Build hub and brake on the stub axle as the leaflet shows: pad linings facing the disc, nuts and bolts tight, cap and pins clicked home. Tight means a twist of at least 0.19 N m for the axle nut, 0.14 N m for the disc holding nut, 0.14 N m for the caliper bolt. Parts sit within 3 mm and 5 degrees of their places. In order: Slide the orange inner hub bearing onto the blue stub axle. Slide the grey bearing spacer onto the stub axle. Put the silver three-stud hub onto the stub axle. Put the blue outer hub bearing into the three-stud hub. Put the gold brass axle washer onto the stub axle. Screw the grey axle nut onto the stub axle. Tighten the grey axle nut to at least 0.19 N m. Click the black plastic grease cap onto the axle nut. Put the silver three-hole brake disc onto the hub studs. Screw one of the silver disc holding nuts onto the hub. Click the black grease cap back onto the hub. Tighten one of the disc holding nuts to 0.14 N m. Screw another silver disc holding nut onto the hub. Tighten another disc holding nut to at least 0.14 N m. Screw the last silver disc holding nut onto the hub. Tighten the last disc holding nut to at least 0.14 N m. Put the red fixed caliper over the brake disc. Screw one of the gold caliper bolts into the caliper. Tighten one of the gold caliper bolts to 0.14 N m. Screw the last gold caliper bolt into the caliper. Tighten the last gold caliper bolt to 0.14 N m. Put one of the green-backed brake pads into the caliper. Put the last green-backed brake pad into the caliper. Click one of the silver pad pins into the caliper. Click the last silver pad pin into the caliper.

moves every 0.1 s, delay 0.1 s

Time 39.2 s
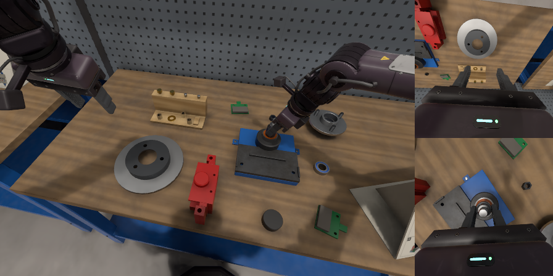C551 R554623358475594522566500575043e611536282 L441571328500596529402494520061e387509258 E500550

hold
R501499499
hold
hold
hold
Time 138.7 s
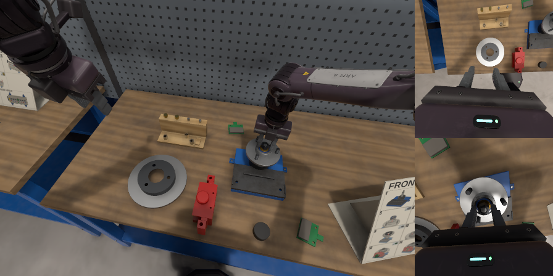C551 R554647359500600500599500489033e588543301 L442571328500596529594510467043e386510258 E500550

R501500498500443500500
R501499499500443500500e496501502
R500499499501443500500e497504502
R501499499500443500500e498501501
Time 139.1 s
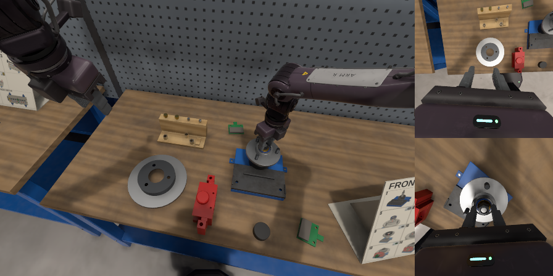C551 R554647359500600500573500569033e588543301 L442571328500596529594510467043e386510258 E500550

R501499499500443500500e496501502
R500499498500447500467e496501502
R500500498500467500500
hold
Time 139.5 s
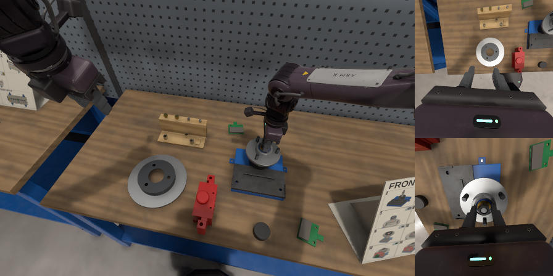C551 R554647359500600500502500600033e588542301 L442570328500596529594510467043e386510258 E500550

hold
hold
R500499498500500500500
R500499498500504500500
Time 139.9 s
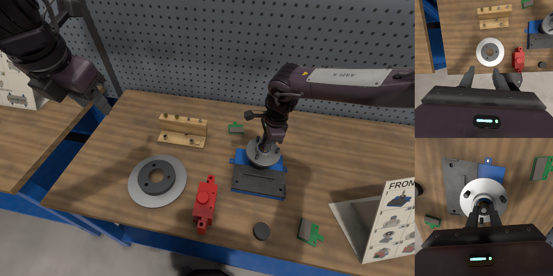C551 R554647359500600500498500600023e588542301 L442570328500596529594510467043e386510258 E500550

R500499498500523500500
R500499498500543500500
R500499498500552500500
R500499498500554500500
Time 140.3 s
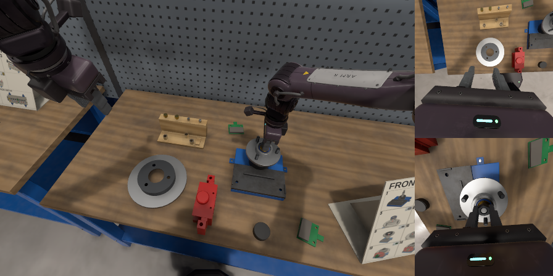C551 R554647359500600500541500591023e589546300 L442570327500596529594510467043e386510258 E500550

R500499498500554500500
R500499498500555500500
R500499498500555500500
R500499498500554500500e499505501 Le502499503
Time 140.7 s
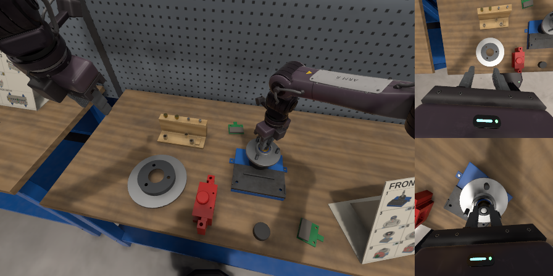C551 R554647359500600500595500531023e591552300 L442570327500596529594510467043e386510258 E500550

R500499498500554500500
R500499498500554500500e497502502
R500499498500554500500e496499502
R500499498500554500500e496499502
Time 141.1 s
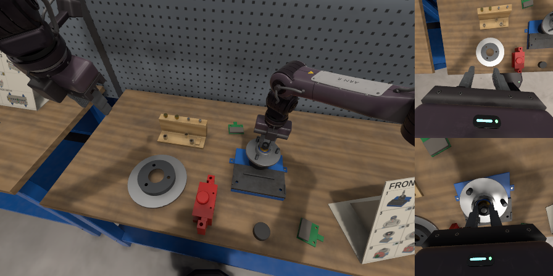C551 R554647359500600500587500451023e591552300 L442570327500596529594510467043e386510258 E500550

R500499498500554500500e497502502
R500499498500554500500e496500501
R500499498500554500500
R500499498500555500500e497501502
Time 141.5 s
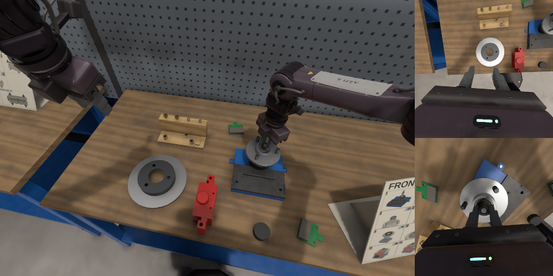C551 R554648359500600500523500403023e591553300 L442571327500596529594510467043e386511258 E500550

R500499498500555500500e496498502
R500499498500554500500e497501502
R500499498500554500500e497501502
R500499498500554500500e496500501
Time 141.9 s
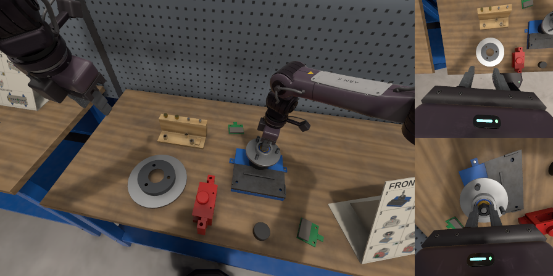C551 R554647359500600500443500418023e592552300 L442571327500596529594510467043e386510258 E500550

R500499498500554500500e497501502
R500499498500554500500e497502502
R500499498500554500500e497501502
R500499498500555500500e497501503
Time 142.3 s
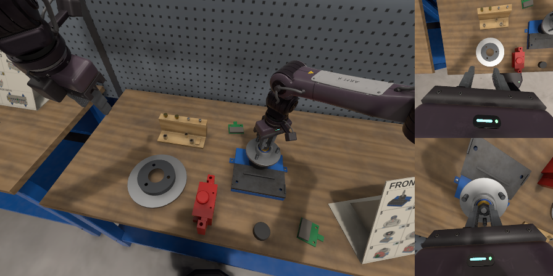C551 R554647359500600500401500486023e592552300 L442570327500596529594510467043e386510258 E500550

R500499498500554500500
R500499498500550500500
R500499498500532500500
hold
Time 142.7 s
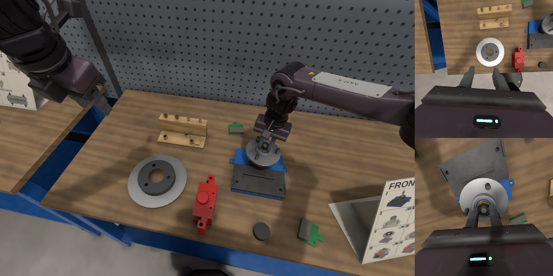C551 R554647359500600500418500558023e592555299 L442571327500596529594510467043e386510258 E500550

hold
hold
R500499498500500500510
hold
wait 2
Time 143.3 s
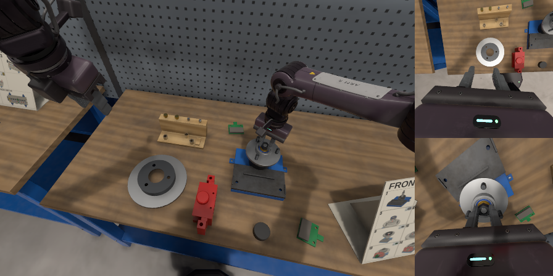C551 R554647359500600500421500561023e592555299 L442571327500596529594510467043e386510258 E500550

hold
hold
R501499499500487500500
R501499499500464500500e495491503
